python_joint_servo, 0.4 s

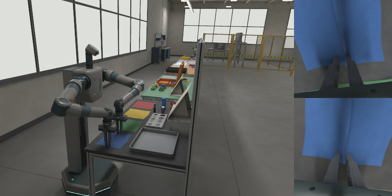R joints 73 77 -101 130 -111 72 -29, 392 -400 14, 0 0 -100, 100 -5 0, 18. L joints 83 -10 -108 98 -100 74 17, 404 -181 14, 0 0 -100, -100 5 0, 19. Torso joints 735. Base. Camera 990 -1729 832, -21 93 -29, 97 23 3
right.servo_j([1.276, 1.337, -1.755, 2.276, -1.944, 1.265, -0.514])
right.gripper.move(0.018)
left.servo_j([1.450, -0.172, -1.888, 1.711, -1.741, 1.293, 0.302])
left.gripper.move(0.019)
torso.move(0.735)
base.move(0.000, 0.000, 0.000)

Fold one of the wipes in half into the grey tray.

right.servo_j([1.277, 1.337, -1.754, 2.274, -1.941, 1.265, -0.516])
right.gripper.move(0.014)
left.servo_j([1.452, -0.172, -1.887, 1.712, -1.742, 1.294, 0.304])
left.gripper.move(0.013)
